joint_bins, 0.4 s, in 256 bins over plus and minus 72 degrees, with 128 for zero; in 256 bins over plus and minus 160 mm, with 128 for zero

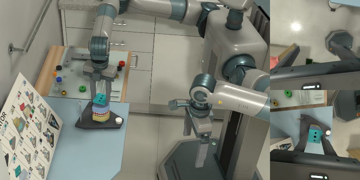R joints 104 8 -96 84 -76 87 14, 607 54 133, 0 0 -100, -87 49 0, 51. L joints 18 114 1 123 120 -93 31, 355 487 254, 0 0 -100, 0 -100 0, 128. Torso joints 607. Base. Camera 758 1380 1319, -16 -74 -65, -98 19 3

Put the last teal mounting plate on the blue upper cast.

126 128 127 128 127 127 128 82 128 128 128 128 128 128 128 255 128 128 128 128
